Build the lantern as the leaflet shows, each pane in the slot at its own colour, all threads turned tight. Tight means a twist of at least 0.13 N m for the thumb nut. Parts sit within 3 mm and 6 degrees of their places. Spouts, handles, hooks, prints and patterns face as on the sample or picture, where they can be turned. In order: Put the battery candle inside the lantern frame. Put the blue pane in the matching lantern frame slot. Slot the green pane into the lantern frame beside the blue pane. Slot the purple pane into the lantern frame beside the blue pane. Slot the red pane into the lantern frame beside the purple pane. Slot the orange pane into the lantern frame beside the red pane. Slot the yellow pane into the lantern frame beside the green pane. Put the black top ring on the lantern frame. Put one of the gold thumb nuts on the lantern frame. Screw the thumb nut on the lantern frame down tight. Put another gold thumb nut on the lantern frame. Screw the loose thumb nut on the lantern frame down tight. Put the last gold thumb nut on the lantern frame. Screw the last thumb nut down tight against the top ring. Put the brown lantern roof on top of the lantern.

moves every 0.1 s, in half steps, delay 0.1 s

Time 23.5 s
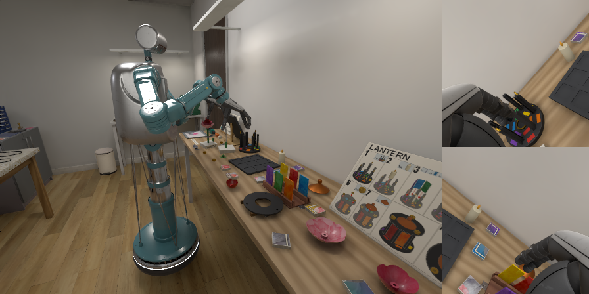C517 R515545488500600500598500521096t515488623i521606624m504606625e440524439 L491549586500600500402500479096t515512623i521394624m504394625e426553609

hold
R500502500 L500502500
Re496496501 Le492494503
Re492490503 Le485488505
Re488484504 Le479482506
Re487482504 Le475478508
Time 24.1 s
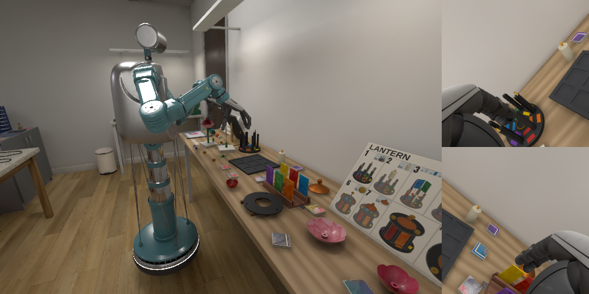C517 R515545488500600500598500521096t515488623i521606624m504606625e439523439 L491549586500600500402500479096t515512623i521394624m504394625e425552609

Re487478504 L500502500e475474508
Re485478507 Le473472508
Re487478506 Le475472508
Re487478506 L500500500e477472508
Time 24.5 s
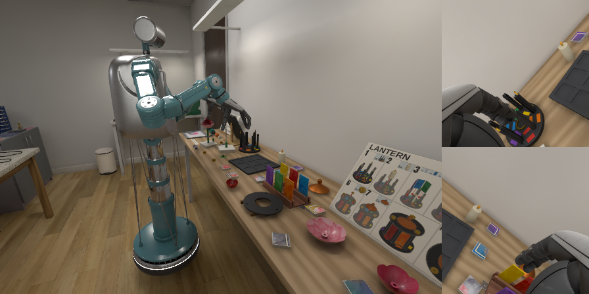C517 R515545488500600500598500521096t515488623i521606624m504606625e436518440 L491549586500600500402500479096t515512623i521394624m504394625e419547611

R500500500e490480504 Le481476505
Re492484503 L500498500e487482504
R500500500 Le492488503
hold
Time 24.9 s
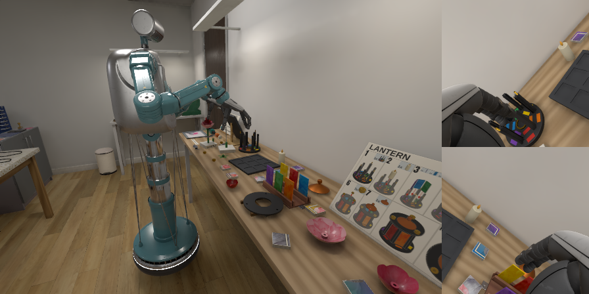C517 R515545488500600500598500521096t515488623i521606624m504606625e434514441 L491549586500600500402500479096t515512623i521394624m504394625e416542612

hold
hold
L486498514500510500500e495504531
L471500533500520500500e485506571
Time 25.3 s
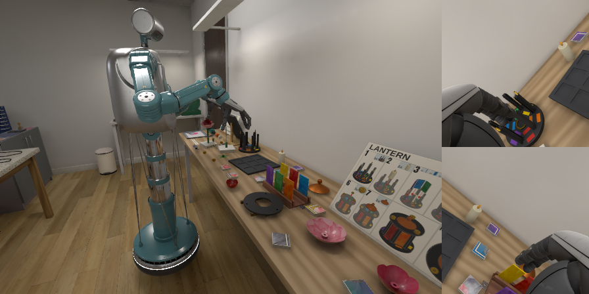C517 R515545488500600500598500521096t515488623i521606624m504606625e434514441 L491549586500600500402500479096t515512623i521394624m504394625e415541612

L451502561500532500500e471502620
L434502578500544500500e455490655
L422502592500552500500e429478662
L415502597498556502500
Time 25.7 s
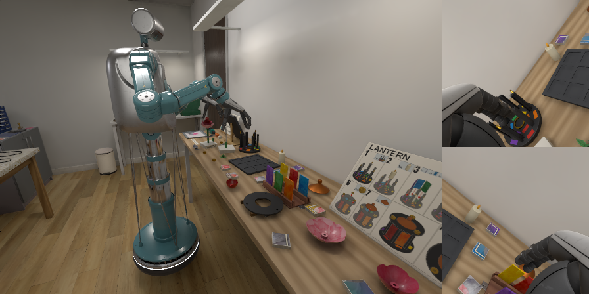C517 R515545488500600500598500521096t515488623i521606624m504606625e434514441 L481550597501600500400501501096t515512623i521394624m504394625e409541635

L413502597498558502500
L413502597500558500500
L420512590500554500500
L432522578500546502500e402408583
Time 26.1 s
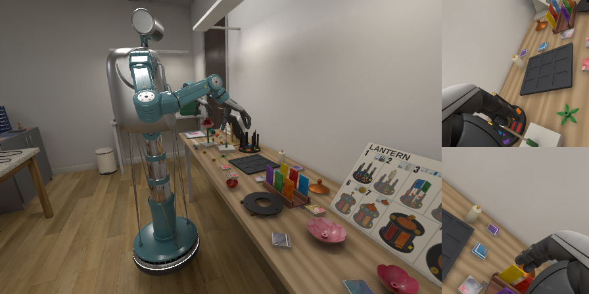C517 R515545488500600500598500521096t515488623i521606624m504606625e434514441 L466550614500600500407500536096t515512623i521394624m504394625e387531665

R500500500 L458534552500530502500e436442541
L480540524500514500500
L493530507
L498512502500502502500
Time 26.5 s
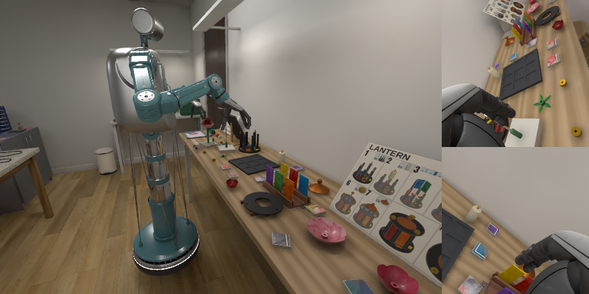C517 R515545488500600500598500521096t515488623i521606624m504606625e433514441 L454557628501600500421500561096t515512623i521394624m504394625e372518675

hold
L500500500500500500500
hold
hold
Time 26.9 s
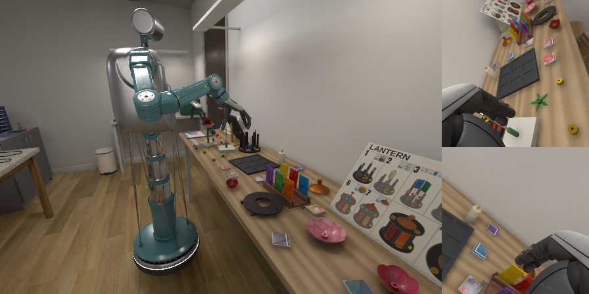C517 R515545488500600500598500521096t515488623i521606624m504606625e434514441 L453558629500600500421500562096t515512623i521394624m504394625e371518675

B500499502
B501497509
B501494519
B502491530
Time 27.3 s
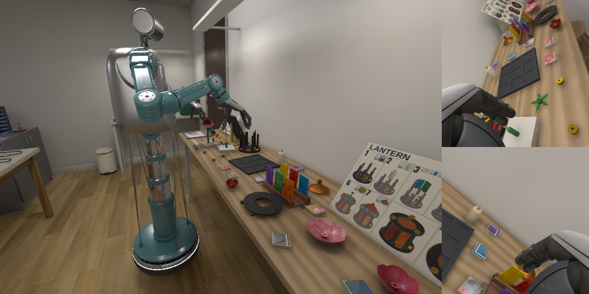C517 R516545489500600500597500522096t515488623i521606624m504606625e435514441 L453558629500600500421500561096t515512623i521394624m504394625e370518675

B503489540
B504486548
B504483556
B505481563
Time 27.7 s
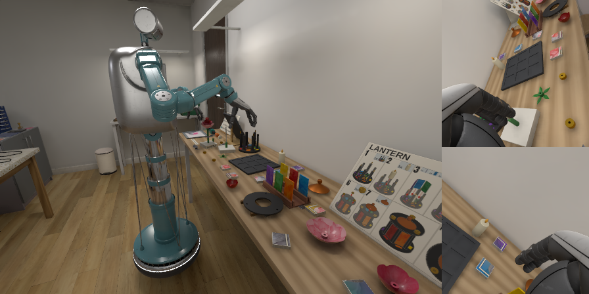C517 R525545499500600500594500533096t515488623i521606624m504606625e450514442 L446558631500600500414500551096t515512623i521394624m504394625e359518667

B506480569
B506479573
B506478577
B507477579
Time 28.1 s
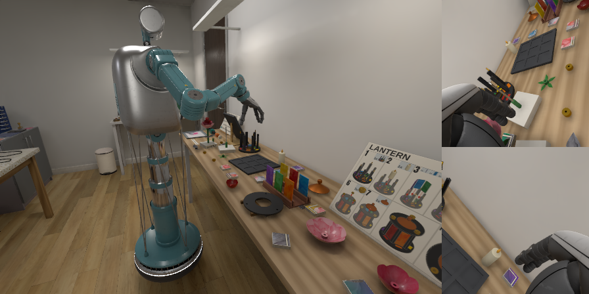C517 R539545519500600500586500552096t515488623i521606624m504606625e477514449 L435558633500600500405500533096t515512623i521394624m504394625e342518650

B507476580
B507476579
B506477577
B506479574
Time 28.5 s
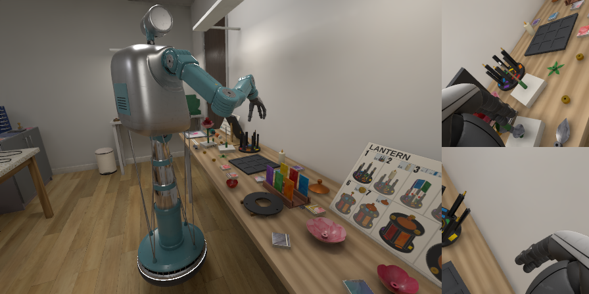C517 R549545546500600500571500571096t515488623i521606624m504606625e506514463 L421558631500600500400500509096t515512623i521394624m504394625e327518626

B506480569
B505481563
B504483556
B504486549
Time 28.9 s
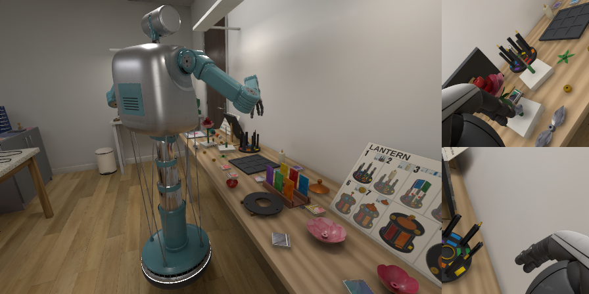C517 R552545572500600500554500584096t515488623i521606624m504606625e528514481 L409558628500600500401500488096t515512623i521394624m504394625e318518603

B503489540
B502491531
B502494521
B501497510
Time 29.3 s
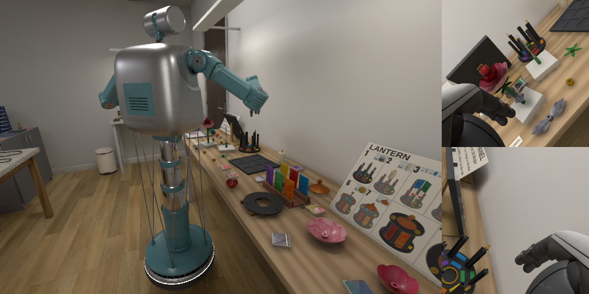C517 R552545587500600500543500590096t515488623i521606624m504606625e539514494 L403558625500600500403500475096t515512623i521394624m504394625e316518588

hold
hold
hold
hold
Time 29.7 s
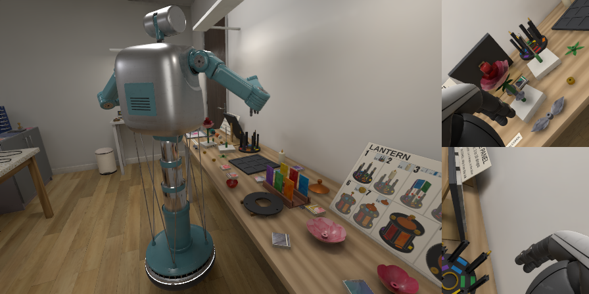C517 R552545589500600500541500591096t515488623i521606624m504606625e541514496 L402558624500600500404500474096t515512623i521394624m504394625e316518586

hold
Rm500498500
Ri498500500m500481499
Ri496500500m500456485
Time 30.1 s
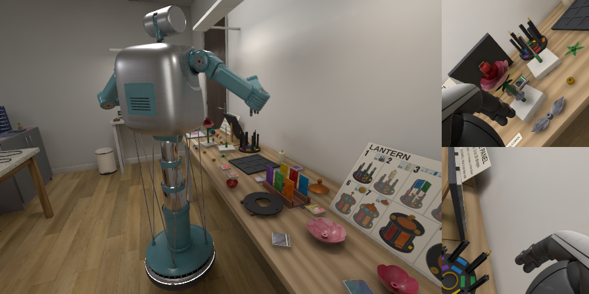C517 R552545589500600500541500591096t515488623i521606624m504606625e541514496 L402558624500600500404500474096t515512623i521394624m504394625e316518586

Ri495500500m501445462
Rm502459456
Ri498500500m502482469
Rm501496487
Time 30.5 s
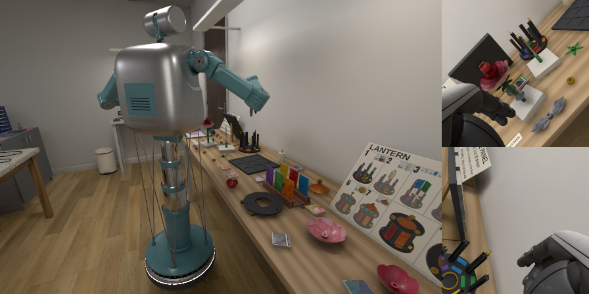C517 R552545589500600500541500591073t515488623i516605624m505548591e541514496 L402558624500600500404500474096t515512623i521394624m504394625e316518586

Rm500499494
Ri499499500m500500495
R509506490t500506501i499494501 L495498507500494500500
R522518476500502500500t500511501i500489501 L487496518500486500500
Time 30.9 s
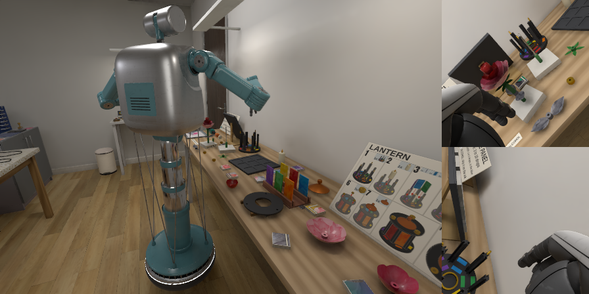C517 R552545589500600500541500591071t515488623i515605624m506543576e541514496 L402558624500600500404500474096t515512623i521394624m504394625e316518586

R541532455500504500500t500512501i500486501 L477494534500472500500
R556544436500506500500t500513500i500487500 L465490548500458500500
R567554424500508500500t500512500i500487500 L457488560500448500500
R570556422500508500500t500512500i500495500 L452486569500442500500
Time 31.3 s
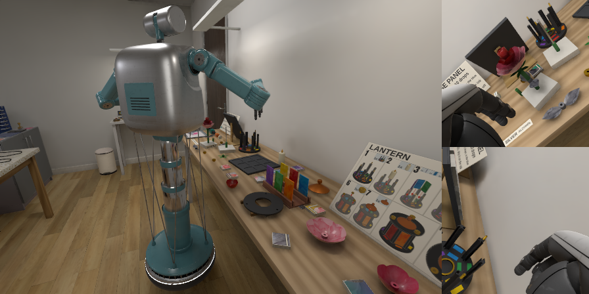C517 R559551581500600500544500590050t515501624i515589625m506544574e539512487 L397557631500600500410500456096t515512623i521394624m504394625e314517584

R572556421500508500500t500506500i500495500 L451486571500440500500
R572556421500508498500t500504500 L451484571500440502500
R572558419498508498500t500503500i500494500 L451484573500440502500
R572558419498508500500t500512499i501486499m500500497 L451486573502440502500e529526514
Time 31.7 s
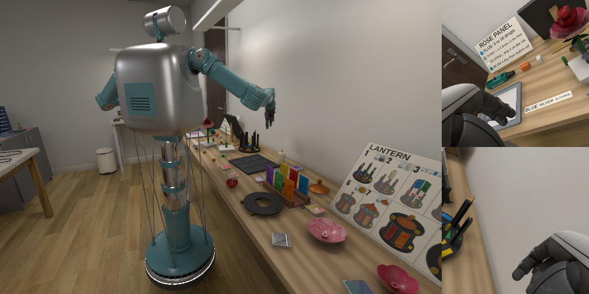C517 R572561566499600501548500588036t515511624i515582625m506544574e533511477 L388554643501600499433500426096t515512623i521394624m504394625e316520583

R565564428500508500500t500501500i500498500m500500501 L452492569502444500500
R553574441500506498500i500504500m500500501 L457502562500448500500
R534572462500504498500 L467518546500460502500
R515560483i500504500 L482536527500476502500
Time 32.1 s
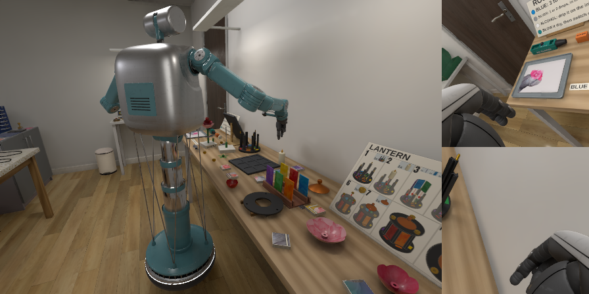C517 R588576549500600500553500585029t515516624i515576625m506543574e531512475 L377552659501600500473500404096t515512623i521394624m504394625e322525586

R504536497 L492534511
R500516500 L498518502
hold
L500500500
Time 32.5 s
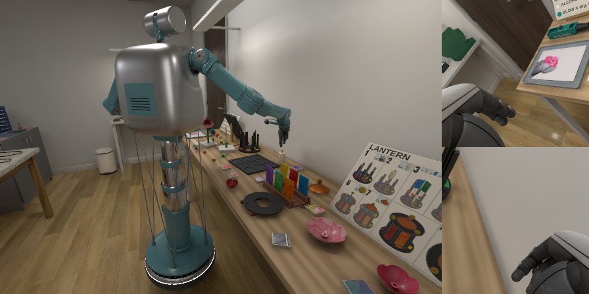C517 R590585547500600500554500584033t515514624i515580625m506544574e530515477 L375558663500600500484500401096t515512623i521394624m504394625e324527585

hold
R500504500 L500500500500498500500
R500520502
R500540502
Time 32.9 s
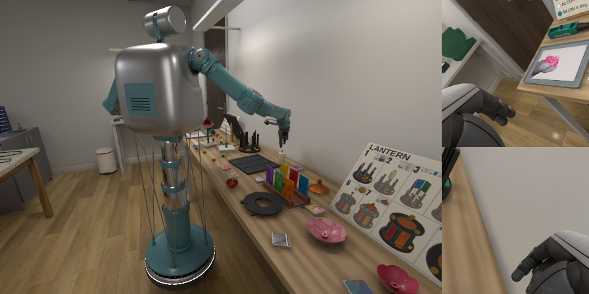C517 R590585547500600500554500584033t515514624i515580625m506544574e530515477 L375558663500600500484500401096t515512623i521394624m504394625e325527585

R502552502
R500556502
R500550500
R500540500
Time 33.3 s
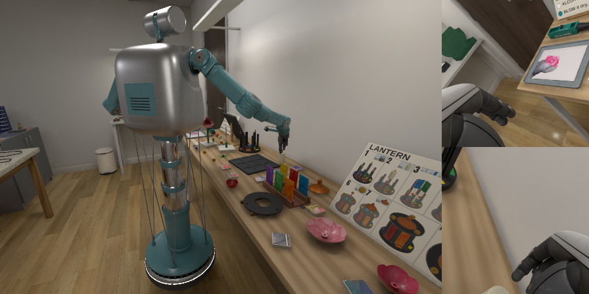C517 R590597547500600500554500584033t515514624i515580625m506544574e529519482 L375558663500600500484500401096t515512623i521394624m504394625e325527585

R500522500
R500508500
hold
hold
Rt500504500i500497500
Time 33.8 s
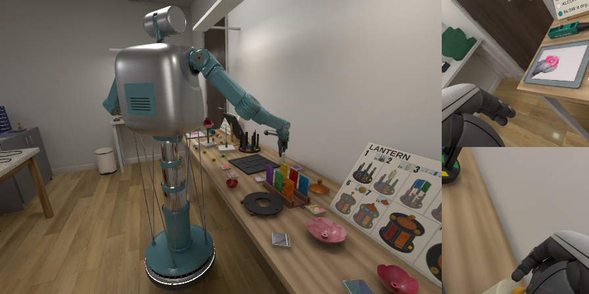C517 R590601547500600500554500584033t515514624i515580625m506544574e529522485 L375558663500600500484500401096t515512623i521394624m504394625e325527585

Rt500506500i500495500
hold
Rt500504500i500496500
Rt500504500i500496500
Rt500504500i500496500
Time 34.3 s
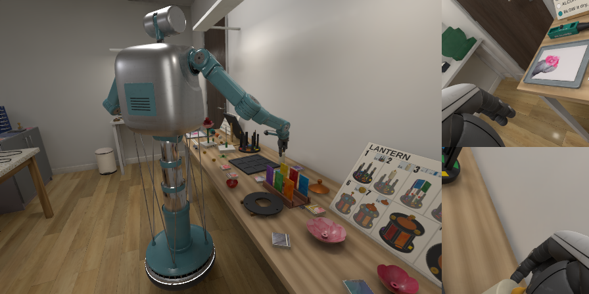C517 R590601547500600500554500584025t515519624i515575625m506544574e529522485 L375558663500600500484500401096t515512623i521394624m504394625e325527585

Rt500504500i500496500
Rt500504500i500496500
Rt500501500i500499500
Rt500505499i500495499m500500499
Rt500509498i501491498m500500497
Rt500510498i501490498
Rt500511498i501489498m500500497
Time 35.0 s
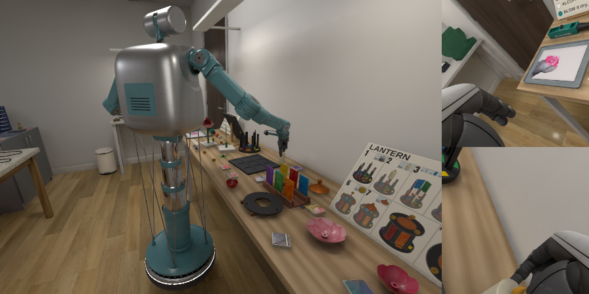C517 R590601547500600500554500584019t515523624i515571625m506544572e529522485 L375558663500600500484500401096t515512623i521394624m504394625e325527585

Rt501510498m500500497
Rm500500497
Ri501490498m500500497
hold
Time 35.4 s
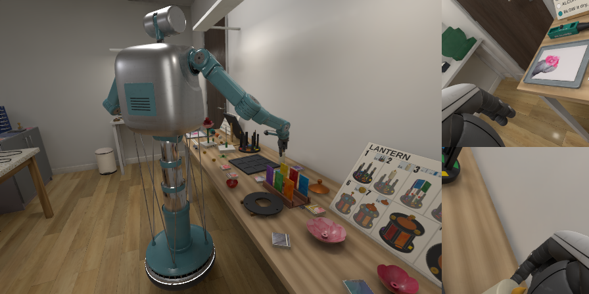C517 R590601547500600500554500584019t515523624i515571625m506544568e529522485 L375558663500600500484500401096t515512623i521394624m504394625e325527585

Rm500500497
R500484500
R500460500m500500497
R498430502
R493402509
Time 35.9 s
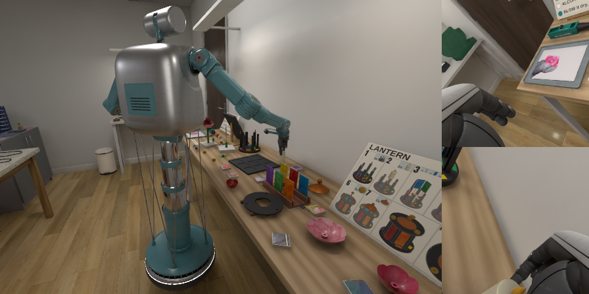C517 R590597547500600500554500584019t515523624i515571625m506544565e529520483 L375558663500600500484500401096t515512623i521394624m504394625e325527585

R486388525m500501498
R477390542
R466404562500498502500
R456420578500496502500
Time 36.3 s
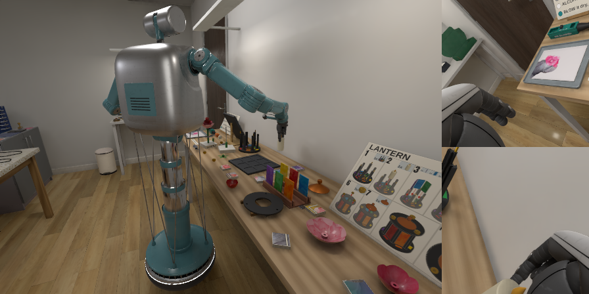C517 R587576552501600500554500584019t515523624i515571625m506545563e532512476 L375558663500600500484500401096t515512623i521394624m504394625e325527585

R448442592500496500500
R444460600500496500500
R440470605500496500500e517524568
R439474607500494500500e511532579
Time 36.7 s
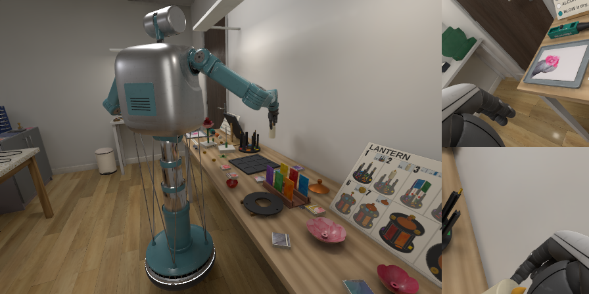C517 R578563567500600500552500585019t515523624i515571625m506545562e537511483 L375558663500600500484500401096t515512623i521394624m504394625e325527585

R439478607
R441478607502496502500
R441476607502494502500
R439476607
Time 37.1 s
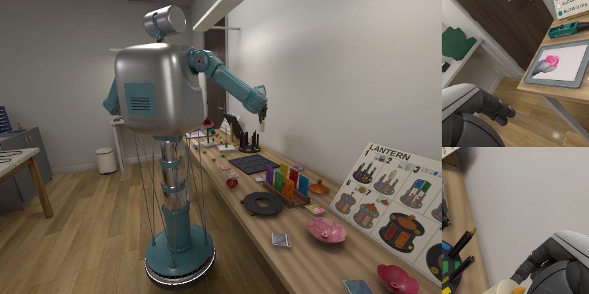C517 R564558593500600500549500587019t515523624i515571625m506545562e538518501 L375558663500600500484500401096t515512623i521394624m504394625e325527585

R442488603500496500500
R446506594500496500500
R460524567
R481538533502498500500
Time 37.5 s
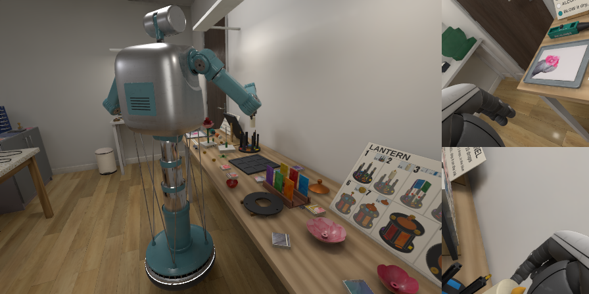C517 R552556614500600499546501589019t515523624i515571625m506545562e535523522 L375558663500600500484500401096t515512623i521394624m504394625e325527585

R495534507
hold
hold
R500500502
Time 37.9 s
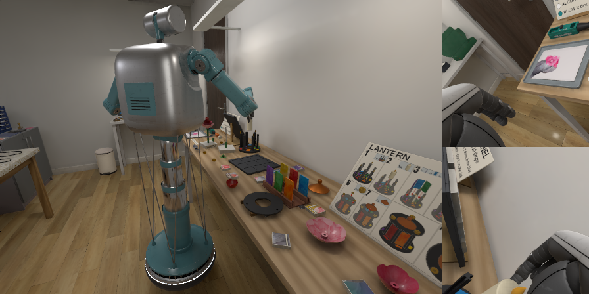C517 R550562618500600500545500589019t515523624i515571625m506545562e532525525 L375558663500600500484500401096t515512623i521394624m504394625e325527585

hold
hold
R500520500
R500542500
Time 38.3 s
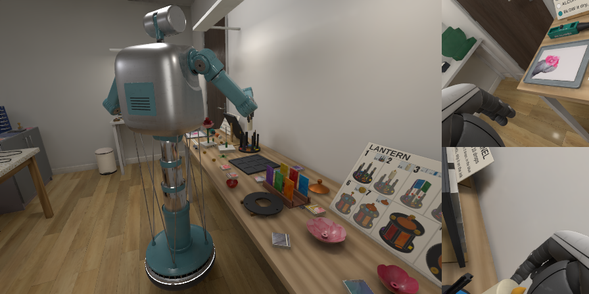C517 R550562618500600500545500589019t515523624i515571625m506545562e532525525 L375558663500600500484500401096t515512623i521394624m504394625e325527585

R500560498
R502566500502500500500
R502570498
R500570500
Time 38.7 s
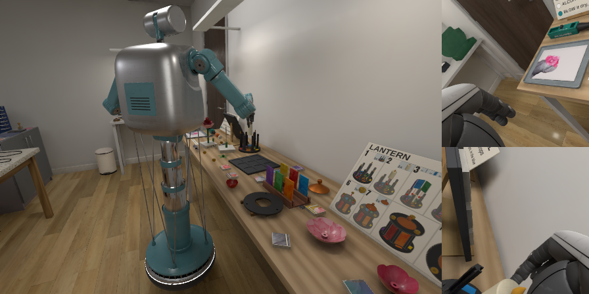C517 R550573618500600500545500589019t515523624i515571625m506545562e529528524 L375558663500600500484500401096t515512623i521394624m504394625e325527585

R500570498
R500568498
R500558500
R500546500
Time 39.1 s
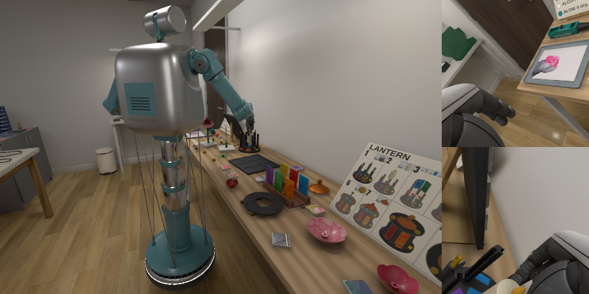C517 R550588618500600501545500589019t515523624i515571625m506545562e525531525 L375558663500600500484500401096t515512623i521394624m504394625e325527585

R500524500
R500508500
hold
hold
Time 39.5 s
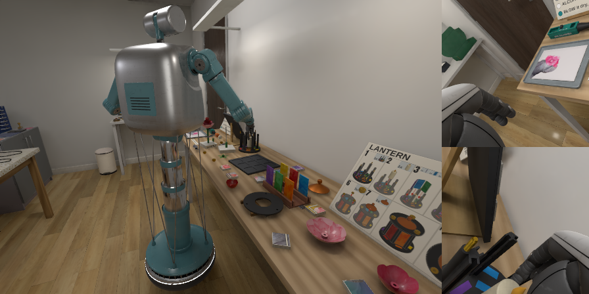C517 R550594618500600501545499589019t515523624i515571625m506545562e523532526 L375558663500600500484500401096t515512623i521394624m504394625e325527585

hold
hold
R500502502498502500500
R500506502
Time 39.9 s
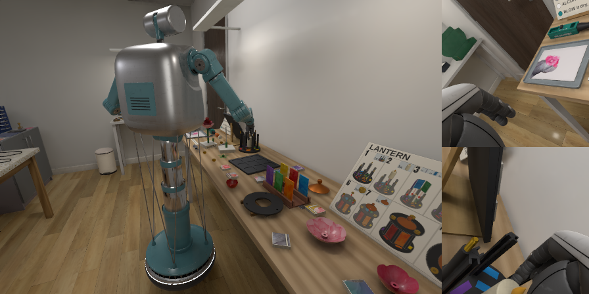C517 R550594618500600501546499589019t515523624i515571625m506545562e523532526 L375558663500600500484500401096t515512623i521394624m504394625e325527585

R500508502
R500510500
R500510500
R500508500
